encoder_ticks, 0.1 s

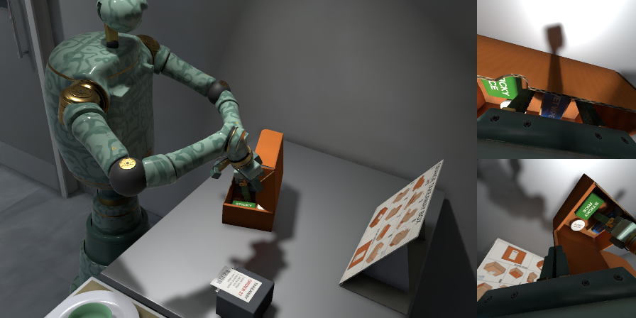R joints 81 46 -76 99 97 -80 31, 564 -182 194, 38 29 -88, -68 73 -6, 3. L joints 69 11 -87 79 78 -93 101, 516 17 23, 28 0 -96, -2 100 -1, 76. Torso joints 385. Base. Camera 675 -1262 980, -13 83 -54, 98 20 6
2968,2574,1188,3175,3148,1134,2404,3,2833,2174,1056,2951,2933,990,3192,76,385,0,0,2048

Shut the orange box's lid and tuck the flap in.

2966,2576,1190,3175,3150,1137,2401,4,2834,2175,1056,2954,2934,988,3193,72,385,0,0,2048
